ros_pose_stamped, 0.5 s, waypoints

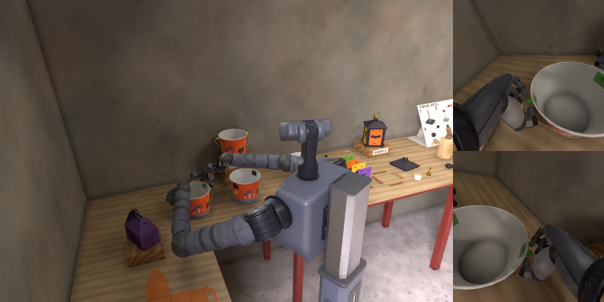R 730 -44 121, 9 23 -97, 99 4 11, 16, tips 17 25 107, 17 68 107, 6 43 68, -10 42 59, -22 41 53. L 705 144 121, 18 -36 -91, -97 -23 -10, 16, tips 17 -24 107, 17 -67 108, 7 -43 68, -10 -41 59, -22 -40 54. Base. Camera -526 875 1063, 68 -59 -43, -68 -73 -7
right_pose: {position: {x: 0.7300, y: -0.0440, z: 0.1212}, orientation: {x: -0.683, y: -0.720, z: -0.115, w: 0.044}}
right_gripper: {position: 0.0159}
right_thumb: {thumb_x: 0.0169, thumb_y: 0.0245, thumb_z: 0.1068}
right_index: {index_x: 0.0172, index_y: 0.0678, index_z: 0.1074}
right_middle: {middle_x: 0.0065, middle_y: 0.0430, middle_z: 0.0682}
right_ring: {ring_x: -0.0103, ring_y: 0.0416, ring_z: 0.0586}
right_little: {little_x: -0.0222, little_y: 0.0405, little_z: 0.0534}
left_pose: {position: {x: 0.7048, y: 0.1444, z: 0.1212}, orientation: {x: 0.760, y: -0.616, z: 0.188, w: 0.087}}
left_gripper: {position: 0.0158}
left_thumb: {thumb_x: 0.0172, thumb_y: -0.0244, thumb_z: 0.1071}
left_index: {index_x: 0.0173, index_y: -0.0675, index_z: 0.1076}
left_middle: {middle_x: 0.0068, middle_y: -0.0429, middle_z: 0.0680}
left_ring: {ring_x: -0.0102, ring_y: -0.0414, ring_z: 0.0593}
left_little: {little_x: -0.0218, little_y: -0.0398, little_z: 0.0542}
base: {forward: 0.0000, left: 0.0000, turn_left: 0.000}

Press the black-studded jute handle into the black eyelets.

right_pose: {position: {x: 0.7306, y: -0.0506, z: 0.1446}, orientation: {x: -0.683, y: -0.720, z: -0.115, w: 0.044}}
right_gripper: {position: 0.0152}
right_thumb: {thumb_x: 0.0171, thumb_y: 0.0251, thumb_z: 0.1066}
right_index: {index_x: 0.0166, index_y: 0.0690, index_z: 0.1072}
right_middle: {middle_x: 0.0065, middle_y: 0.0436, middle_z: 0.0737}
right_ring: {ring_x: -0.0103, ring_y: 0.0410, ring_z: 0.0640}
right_little: {little_x: -0.0218, little_y: 0.0399, little_z: 0.0570}
left_pose: {position: {x: 0.7041, y: 0.1510, z: 0.1444}, orientation: {x: 0.760, y: -0.616, z: 0.188, w: 0.087}}
left_gripper: {position: 0.0156}
left_thumb: {thumb_x: 0.0175, thumb_y: -0.0253, thumb_z: 0.1065}
left_index: {index_x: 0.0170, index_y: -0.0687, index_z: 0.1075}
left_middle: {middle_x: 0.0058, middle_y: -0.0439, middle_z: 0.0739}
left_ring: {ring_x: -0.0102, ring_y: -0.0406, ring_z: 0.0653}
left_little: {little_x: -0.0215, little_y: -0.0390, little_z: 0.0594}
base: {forward: 0.0002, left: 0.0000, turn_left: 0.000}
